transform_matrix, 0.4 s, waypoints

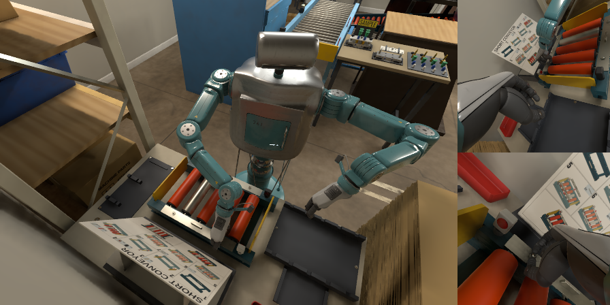R 623 -56 71, 2 0 -100, 99 -17 2, 2, tips 17 34 106, 18 58 108, 7 45 71. L 479 240 247, 0 -1 -100, -71 70 -1, 20, tips 15 -29 125, 21 -64 125, 4 -64 125. Base. Camera 897 58 941, -62 -20 -76, -31 95 1
right matrix: 0.169 0.985 0.016 0.623 0.986 -0.169 -0.002 -0.056 0.001 0.016 -1.000 0.071; gripper: 0.002; thumb: 0.017 0.034 0.106; index: 0.018 0.058 0.108; middle: 0.007 0.045 0.071
left matrix: -0.705 -0.709 0.003 0.479 -0.709 0.705 -0.008 0.240 0.004 -0.007 -1.000 0.247; gripper: 0.020; thumb: 0.015 -0.029 0.125; index: 0.021 -0.064 0.125; middle: 0.004 -0.064 0.125
base: 0.000 0.000 0.000

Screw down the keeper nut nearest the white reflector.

right matrix: 0.169 0.985 0.016 0.623 0.986 -0.169 -0.002 -0.055 0.000 0.016 -1.000 0.071; gripper: 0.006; thumb: 0.011 0.032 0.105; index: 0.025 0.061 0.107
left matrix: -0.705 -0.709 0.002 0.479 -0.709 0.705 -0.008 0.241 0.004 -0.007 -1.000 0.247; thumb: 0.015 -0.029 0.124
